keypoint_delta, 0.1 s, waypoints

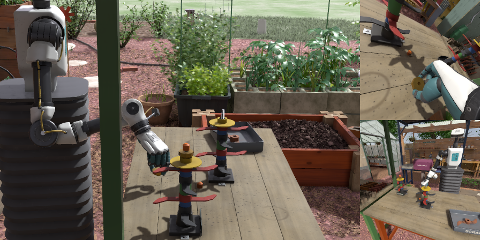R -65 733 1695, 0 100 0, 78 0 -63, 20, tips 15 22 124, 15 70 125, 7 43 69, -10 40 61, -21 39 55. Base. Camera 788, 0 31 95, 100 -1 0

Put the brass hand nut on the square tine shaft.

R520460500509500488491500512t501521495i503480495m500500498r500500498l501500499 B500500500
